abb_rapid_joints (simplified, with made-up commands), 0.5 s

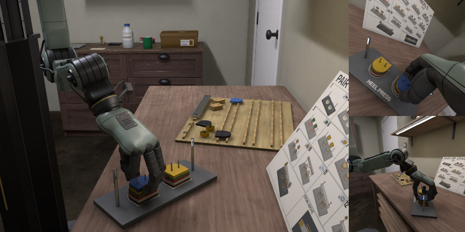R joints 46 2 102 13 -69 -21, 475 -316 57, 0 0 -100, 90 -43 0, 45, tips 19 21 149, 30 86 150, 8 84 150, -13 51 68. Torso joints 752. Base. Camera 737 -925 452, -27 90 -35, 96 28 -2
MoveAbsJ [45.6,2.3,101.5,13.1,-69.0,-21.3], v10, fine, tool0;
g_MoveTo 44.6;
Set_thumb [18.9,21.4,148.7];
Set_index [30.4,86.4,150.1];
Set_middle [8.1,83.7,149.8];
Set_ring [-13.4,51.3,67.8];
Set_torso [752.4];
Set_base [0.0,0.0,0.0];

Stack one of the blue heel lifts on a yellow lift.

MoveAbsJ [45.6,2.2,101.6,13.1,-69.0,-21.3], v10, fine, tool0;
g_MoveTo 47.6;
Set_thumb [18.3,19.3,149.0];
Set_index [30.3,87.2,150.2];
Set_middle [8.1,84.7,149.8];
Set_ring [-13.3,50.5,68.3];
